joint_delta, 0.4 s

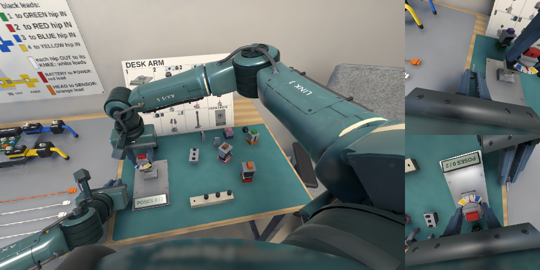R joints 87 18 -104 82 -91 75 84, 498 -58 100, 1 -1 -100, 33 94 -1, 43. L joints 58 33 -99 110 -3 -61 87, 489 42 55, 78 -26 -57, -33 -95 -1, 13. Torso joints 371. Base. Head -30 45. Camera 100 -40 560, 61 -35 -71, -50 -87 0

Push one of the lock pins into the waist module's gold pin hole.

R496500498499496495500490 L500500500500500500500488 B500500500 E501500
